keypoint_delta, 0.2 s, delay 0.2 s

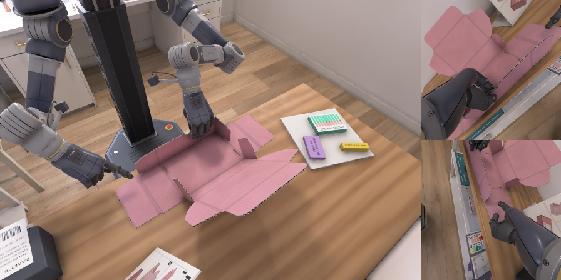R -307 596 349, -13 99 2, 98 13 -14, 0, tips 30 83 88, 27 144 97, 6 40 64, -9 37 59, -21 38 54. L -40 588 506, -3 100 0, -40 -1 91, 0, tips 16 -39 123, 20 -52 125, 5 -49 125, -12 -46 121, -27 -49 109. Base. Camera 639, 2 77 63, 100 -2 0

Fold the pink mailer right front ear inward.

R491502518499499501499500500t500500500i500500500m500500500r500499501l500500500 L500508499498499502498499502t502467483i499519491m500511493r500502499l500500500 B500500500
